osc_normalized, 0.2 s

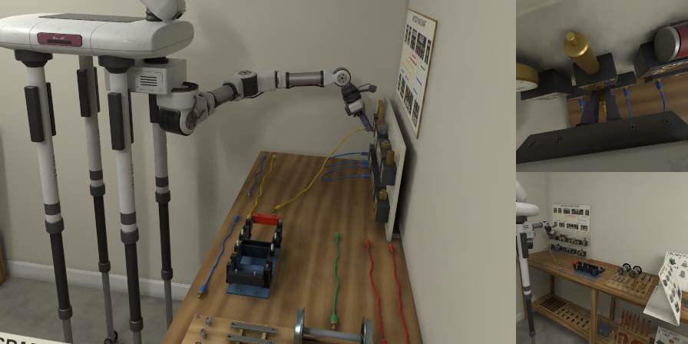R 878 379 199, 55 0 -84, -2 -100 -1, 12. Base. Camera 740 -1475 717, -14 92 -37, 98 17 4

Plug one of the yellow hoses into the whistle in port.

[0.000, 0.000, 0.000, 0.000, 0.000, 0.000, 1.00, 0.000, 0.000, 0.000]
